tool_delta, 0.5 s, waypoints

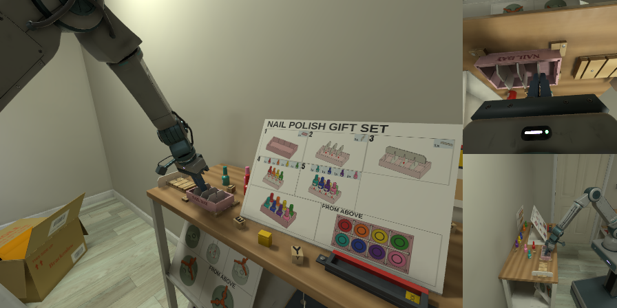R -117 297 659, 26 93 27, -73 0 69, 2. Base. Camera 341, -2 27 96, 100 6 0

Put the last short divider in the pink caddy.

R503500505500500500498
